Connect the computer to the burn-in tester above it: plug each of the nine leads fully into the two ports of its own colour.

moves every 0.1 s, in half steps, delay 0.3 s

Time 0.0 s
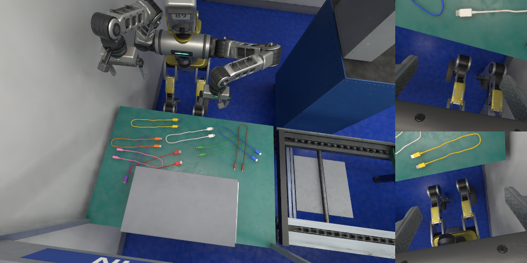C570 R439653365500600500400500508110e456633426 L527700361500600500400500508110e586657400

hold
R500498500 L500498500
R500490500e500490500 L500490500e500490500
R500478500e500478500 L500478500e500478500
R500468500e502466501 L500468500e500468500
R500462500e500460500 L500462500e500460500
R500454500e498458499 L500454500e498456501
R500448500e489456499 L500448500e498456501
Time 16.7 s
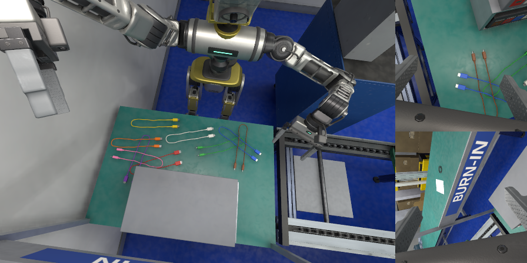C570 R451563277524553419457581540110e469591353 L594669296472587459417500556110e654656364

R446468508487524483500e464518495
R451468511488524485500e464518495
R463476510489520488500e466520494
R477482506491518490500e466520496
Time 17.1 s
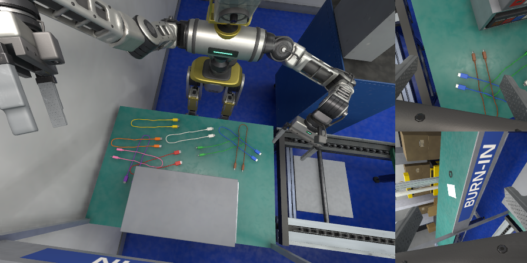C570 R446561274520546414471587540110e462596351 L594669296472587459417500556110e654656364

R486488502494514491500e467520498
R491494498496514491500e465520499
R495498497496514491500e465522501
R503498497496510493500e468518504
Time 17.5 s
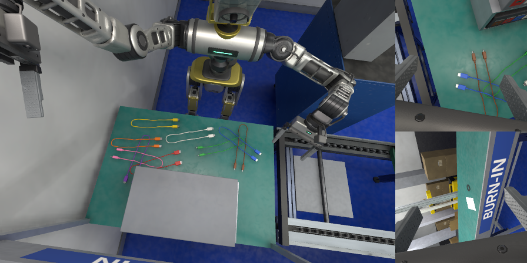C570 R439556276511538408485592537110e454600350 L594669296472587459417500556110e654656364

R516498498498502499500e470510510
R526504495501494502500e471504514
R527514493503492503500e472502513
R525524492507492502500e473502515
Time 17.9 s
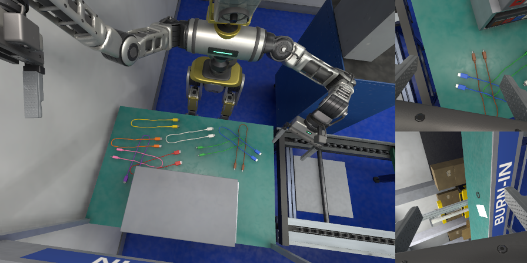C570 R439555275505535406493594535110e447603351 L594669296472587459417500556110e654656364

R520532491510492499500e473502517
R516540490512492497500e475504515
R511546487513494501500e478506512
R506554482515498509500e482506511
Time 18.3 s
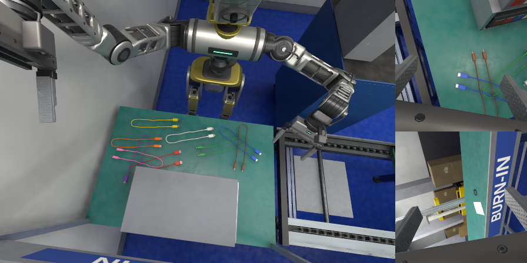C570 R444559273509539408489592538110e441604355 L594669296472587459417500556110e654656364

R499560482515502517500e485506506
R494564483516504521500e486508504
R492566484517504518500e488506503
R490564484517504516500e491506504
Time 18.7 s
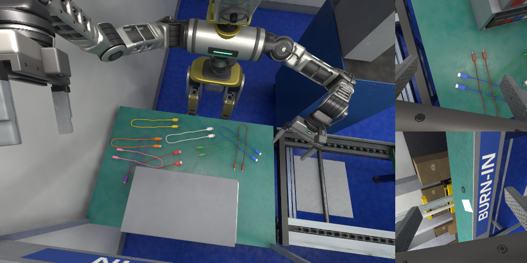C570 R446570270509548413485587547110e437605357 L594669296472587459417500556110e654656364

R488564487517504516500e491506504
R487562491516504514500e491506504
R486560493516504512500e491506504
R484558494515502511500e491506504
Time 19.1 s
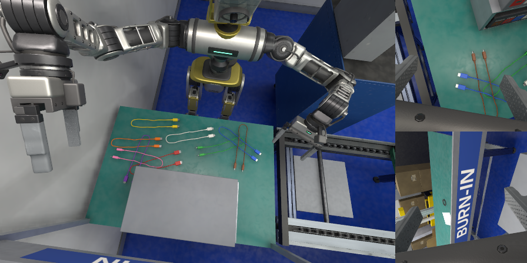C570 R444584267499559419476578557110e435607357 L594669296472587459417500556110e654656364

R486554495513502511500e491506504
R485550498513502509500e493506504
R485546500512502507500e495504503
R487540499510502506500e495504503
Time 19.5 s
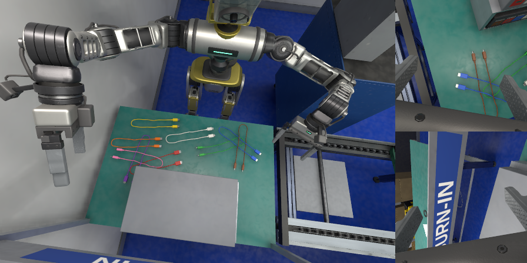C570 R441596265492566426471570565110e433608358 L594669296472587459417500556110e654656364

R490534501510502506500e496506501
R490530501509502504500e497502503
R492524500507500502500
R492516502504500501500
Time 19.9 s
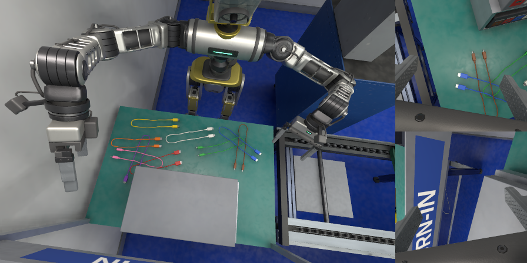C570 R438607265486572432468561572110e432609359 L594669296472587459417500556110e654656364

R496512501502500501500
R498506501
hold
hold
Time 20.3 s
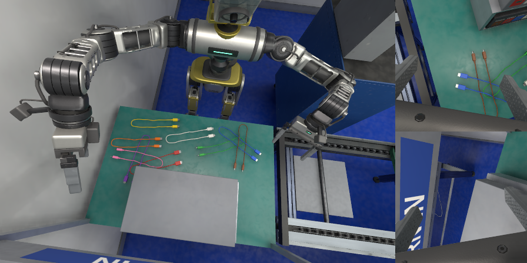C570 R436612265485575436467557575110e431610359 L594669296472587459417500556110e654656364

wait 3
R504506499502500501500
R512520499505496505500
R524542498508490508500
R535564499512484513500
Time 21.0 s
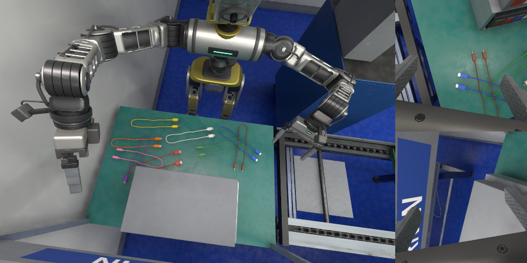C570 R436612265484575436467557575110e431610359 L594669296472587459417500556110e654656364

R546586503517480516500e495542483
R556600508520476520500e496554478
R564612516520470522500e496562478
R569618528521466524500e495566483
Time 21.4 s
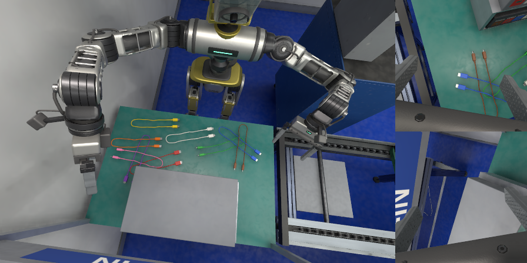C570 R442623265484579440456548576110e430615357 L594669296472587459417500556110e654656364

R570620540521464524500e495572487
R573618549518462522500e497578488
R571614560516460521500e495582495
R567604569513460517500e495582503
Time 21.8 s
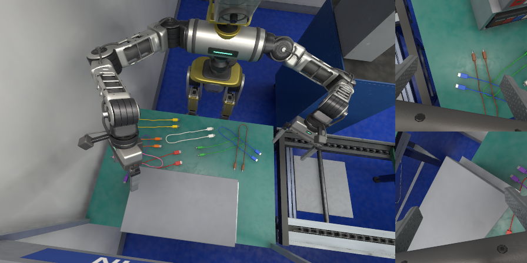C570 R457647269482584449433527569110e429630353 L594669296472587459417500556110e654656364

R563592575512462515500e498582507
R557580578507464513500e503578510
R553566577504468509500e498574517
R544552573502470508500e501566518
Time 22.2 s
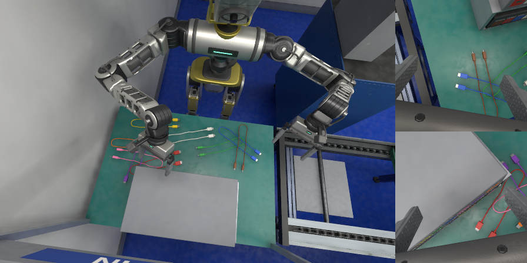C570 R472671283484587453412509547110e428647353 L594669296472587459417500556110e654656364

R536542569502474506500e501558520
R528532561501480504500e499550521
R521522550501484502500e501538518
R516516539501488502500e502530514
